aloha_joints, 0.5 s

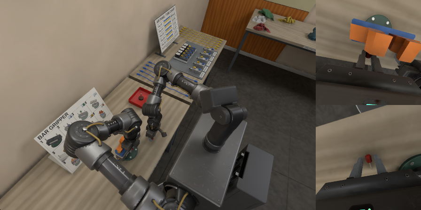R joints 88 21 -122 126 -64 -20 10, 361 -171 825, 0 0 -100, -3 100 0, 34. L joints 103 -1 -110 114 -66 4 25, 395 12 936, 0 0 -100, 3 -100 0, 17. Torso joints 755. Base. Camera 103 384 1886, 27 -59 -76, -86 -50 9
[1.789, -0.019, -1.923, 1.984, -1.158, 0.062, 0.440, 0.15, 1.540, 0.363, -2.124, 2.202, -1.110, -0.345, 0.166, 0.31, 0.755, 0.000, 0.000, 0.000]

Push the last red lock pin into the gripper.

[1.790, -0.011, -1.929, 1.946, -1.157, 0.076, 0.396, 0.09, 1.516, 0.364, -2.131, 2.178, -1.102, -0.361, 0.142, 0.10, 0.755, 0.000, 0.000, 0.000]
